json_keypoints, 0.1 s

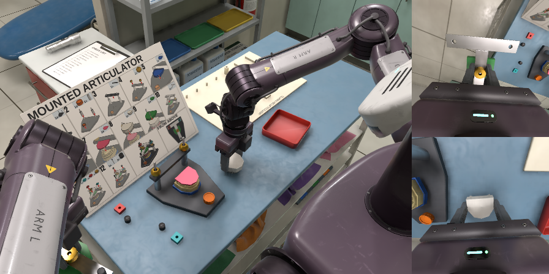R 475 -105 29, 0 0 -100, 25 -97 0, 59. L 378 372 194, 0 0 -100, 44 -90 0, 26. Base. Camera 6 354 791, 55 -43 -72, -60 -80 1
{"right": {"points": [474.5, -104.9, 148.7, 464.7, -66.6, 28.7, 484.6, -143.0, 28.7]}, "left": {"points": [378.6, 371.6, 314.3, 388.4, 351.3, 194.2, 368.3, 392.1, 194.3]}, "base": [0.0, 0.0, 0.000]}

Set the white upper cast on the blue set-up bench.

{"right": {"points": [474.5, -105.6, 148.1, 462.8, -60.5, 28.2, 486.3, -150.4, 28.1]}, "left": {"points": [378.6, 371.5, 315.1, 382.8, 362.8, 195.1, 374.0, 380.7, 195.2]}, "base": [0.1, -0.1, 0.000]}
